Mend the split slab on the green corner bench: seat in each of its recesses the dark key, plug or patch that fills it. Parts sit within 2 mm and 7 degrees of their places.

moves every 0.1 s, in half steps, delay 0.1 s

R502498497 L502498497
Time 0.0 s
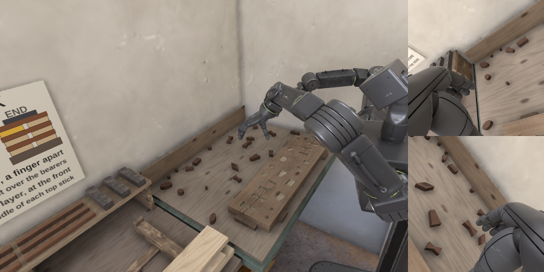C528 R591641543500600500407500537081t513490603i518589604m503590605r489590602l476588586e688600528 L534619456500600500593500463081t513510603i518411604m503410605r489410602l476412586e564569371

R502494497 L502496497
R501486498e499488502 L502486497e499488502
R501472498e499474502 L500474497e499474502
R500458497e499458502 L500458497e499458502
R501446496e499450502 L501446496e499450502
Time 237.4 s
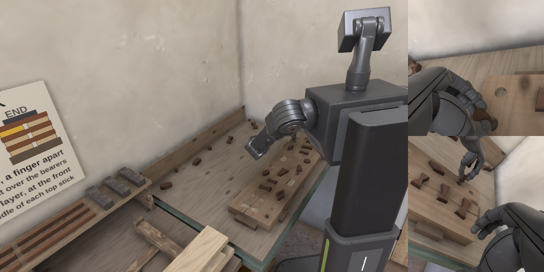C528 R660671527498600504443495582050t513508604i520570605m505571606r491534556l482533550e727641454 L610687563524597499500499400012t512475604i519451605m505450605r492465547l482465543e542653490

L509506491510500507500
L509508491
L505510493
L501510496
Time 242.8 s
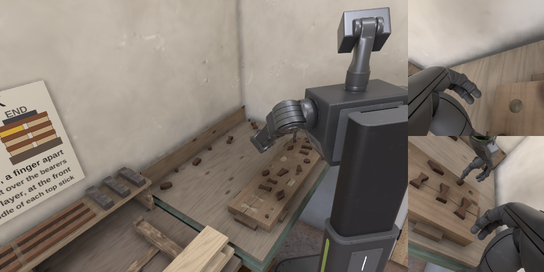C528 R660671527497600504443496582050t513508604i520570605m505571606r491534556l482533550e727641455 L610686571500600506500506400055t512498605i520430605m505430605r492467555l482467550e550649497

Lt501492500
hold
L498500499
hold
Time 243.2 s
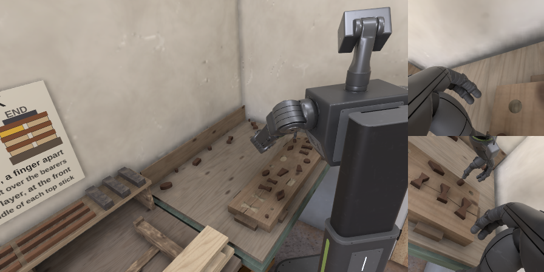C528 R660671527498600504443495582050t513508604i520570605m505571606r491534556l482533550e727641454 L610686571500600507499507400051t512494605i520430605m505430605r492467555l482467550e550649497

hold
L498504496
L497510498
L497518498
L495524497
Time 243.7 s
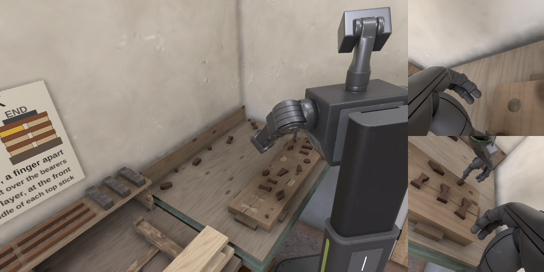C528 R660671527498600504443495582050t513508604i520570605m505571606r491534556l482533550e727641454 L610686571500600507499507400051t513493605i520430605m505430605r492467555l482467550e550649496

L495530494t500499500
L493534493500500503500
L494532498
L497528505
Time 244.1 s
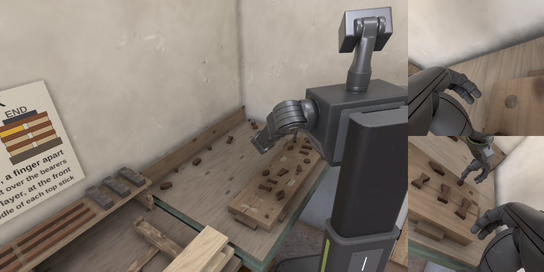C528 R660671526498600504443495582050t513508604i520570605m505571606r491534556l482533550e727641454 L610689570500600506499506400052t513494604i520430605m505430605r492467555l482467550e551650496

L497524510502500501500
L496524512t500496500e502498501
L495524507t500493500
L494522501t501491500
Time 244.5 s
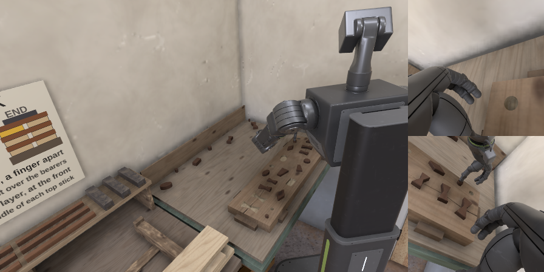C528 R660671526498600504443495582050t513508604i520570605m505571606r491534556l482533550e727641455 L610689571500600505499505400056t512499604i520430605m505430605r492467555l482467550e552649497

L494522498t501489500
Lt501488500
Lt501488500
Lt501487500
L493522503t501486500
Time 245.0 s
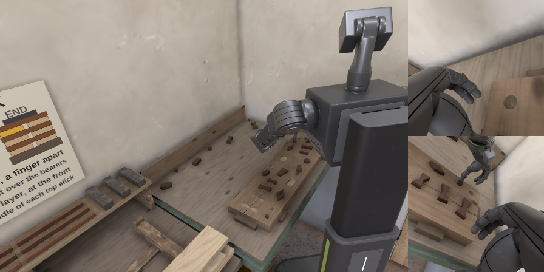C528 R660671526498600504443495582050t513508604i520570605m505571606r491534556l482533550e727641454 L610689571500600505499505400054t512497604i520430605m505430605r492467555l482467550e551648497

hold
L494524505t502485500
L495526511t502484500
L495526514t502483500
L494526515t502482500
Lt502480500
L492526504t503477500
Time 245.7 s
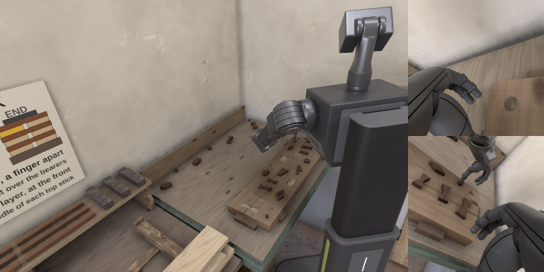C528 R660671526498600504443495582050t513508604i520570605m505571606r491534556l482533550e727641454 L610689572500600504499504400056t512498604i520430605m505430605r492467555l482467550e552648498

L493526500t503475499
L492526497t503473499
L493526500t503474498
Lt503474498
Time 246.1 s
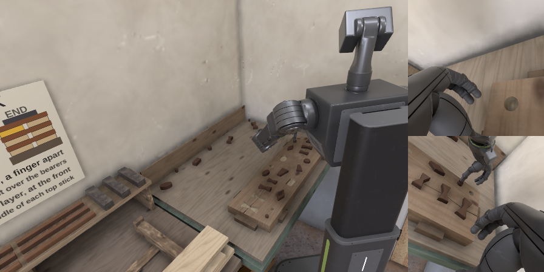C528 R660671526498600504443495582050t513508604i520570605m505571606r491534556l482533550e727641454 L610689571500600504499504400054t512497604i520430605m505430605r492467555l482467550e552648497

hold
hold
L467524501506490499500t502485499i500503500m500502500
L439522493507478497500t501491499i500505500m500505500
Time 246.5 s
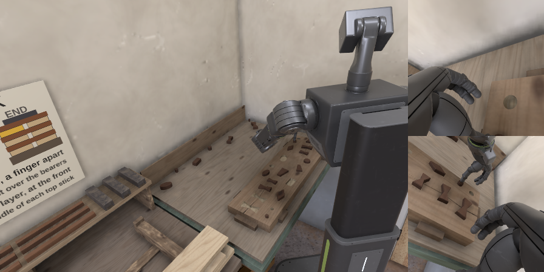C528 R660671526498600504443495582050t513508604i520570605m505571606r491534556l482533550e727641454 L610689571500600504499504400051t512493605i520430605m505430605r492467555l482467550e552648497

L408522484505466496500t499494499m500504500
L389520477505460496500t496481497i499511499m500511498r500499498l500500499
L385506472503458495500t497502500i500501500m500501500r500499500l500500501e433514457
L384498466503458495500t499505501
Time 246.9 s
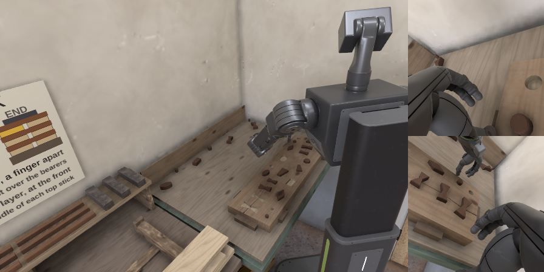C528 R660671527497600504443496582050t513508604i520570605m505571606r491534556l482533550e727641455 L598692570501600506514505401034t514482603i520436605m505435605r492467555l482467549e544652492

L387496466503458495500
L390498468502460494500e409460489
L388500471502458494500e388414519
L382500472501458496500e382388531
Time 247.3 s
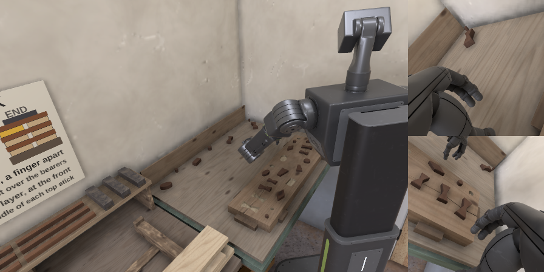C528 R660671526497600504443495582050t513508604i520570605m505571606r491534556l482533550e727641454 L581692565503600508535506407038t513485604i520435605m505435605r492466555l482467550e532652485

L379500470499456494500e401398518
L381498467500456493500e418416501
L384498466502456494500e433432487
L386498467502456494500e442446478
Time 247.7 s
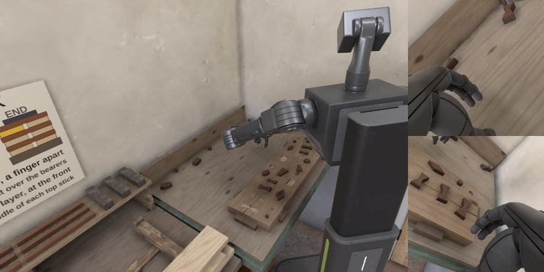C528 R660671527498600504443495582050t513508604i520570605m505571606r491534556l482533550e727641454 L560692560505599510559505420039t513486604i520435605m505435605r492466555l482467550e514635489

L386500470503458495500e448454473
L386500470503458495500e453462469
L386500470503458495500e458470463
L387500469502458497500e462476460
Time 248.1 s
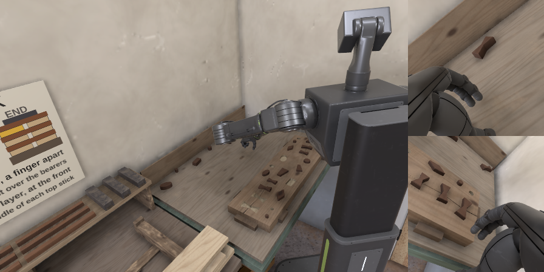C528 R660671527498600504443495582050t513508604i520570605m505571606r491534556l482533550e727641454 L543692556505599513576505435039t513486604i520435605m505435605r492466555l482467550e504627484

L390498468502458497500
L390498468504458498500
L390498468505458496500
L389500470507458497500
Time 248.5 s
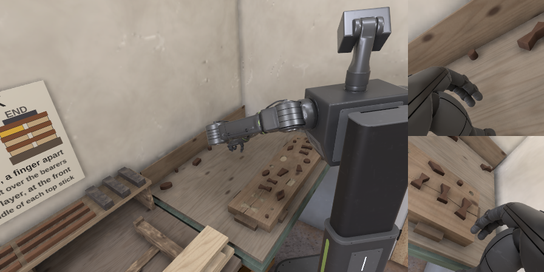C528 R660671527498600504443495582050t513508604i520570605m505571606r491534556l482533550e727641454 L522692550504599516591503458039t513486604i520435605m505435605r492466555l482467550e498623477

L389500470507458497500
L389500470506458499500
L389500470506458499500e483480476
L390498468506458499500
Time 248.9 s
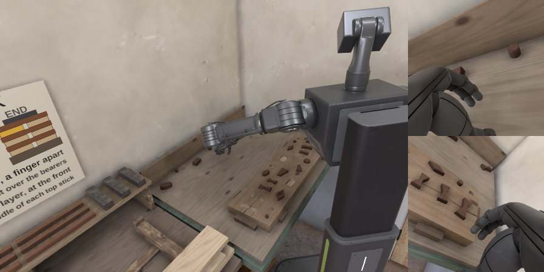C528 R660671527498600504443495582050t513508604i520570605m505571606r491534556l482533550e727641454 L505692546502598520598502479039t513486604i520435605m505435605r492466555l482467550e494620470

L390498468506458499500
L392498469506458499500
L392498469507458500500
L390498471507458500500
